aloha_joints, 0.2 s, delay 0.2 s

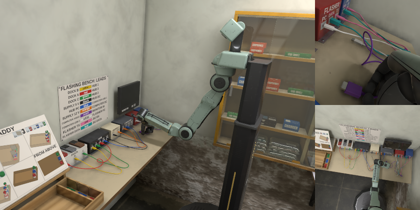R joints -8 19 86 -39 -101 97, 634 -55 -3, 18 -1 -98, -8 -100 0, 0, tips 22 48 129, 25 65 131, 8 52 87, -14 49 78. Torso joints 604. Base. Camera -286 1391 817, 47 -83 -31, -85 -51 7
[-0.143, 0.331, 1.507, -0.684, -1.765, 1.689, 0.00, 0.022, 0.048, 0.129, 0.025, 0.065, 0.131, 0.008, 0.052, 0.087, -0.014, 0.049, 0.078, 0.604, 0.000, 0.000, 0.000]

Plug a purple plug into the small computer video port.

[-0.144, 0.348, 1.484, -0.679, -1.788, 1.675, 0.00, 0.022, 0.049, 0.128, 0.025, 0.063, 0.130, 0.008, 0.053, 0.086, -0.014, 0.049, 0.077, 0.604, 0.000, 0.000, 0.000]
